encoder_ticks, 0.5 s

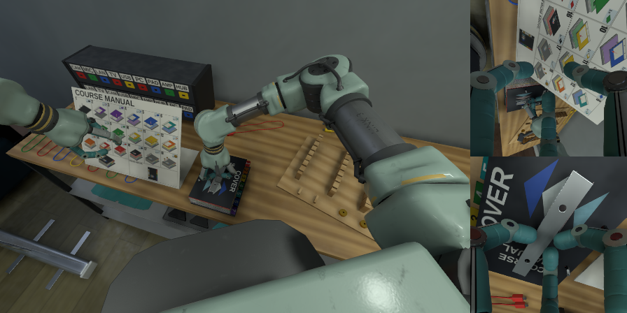R joints 89 14 -117 94 108 -74 44, 476 -39 64, 0 0 -100, 54 84 0, 17, tips 0 -23 133, 11 8 131, -10 8 131. L joints 83 58 -80 105 -115 80 36, 546 255 234, 30 -34 -89, 94 25 23, 40, tips 0 28 147, 24 -14 146, -24 -14 146. Torso joints 424. Base. Head -13 52. Camera 100 -15 652, 60 -14 -79, -23 -97 0
3061,2208,721,3114,3272,1201,2549,17,0,-23,133,11,8,131,-10,8,131,2988,2713,1140,3246,739,2958,2455,40,0,28,147,24,-14,146,-24,-14,146,424,0,0,2048,1899,2640

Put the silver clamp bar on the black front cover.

3095,2160,738,3098,3328,1173,2558,1,0,-17,130,9,5,129,-8,5,128,2988,2713,1140,3245,740,2958,2454,40,0,28,147,24,-14,147,-24,-14,147,424,0,0,2048,1900,2640
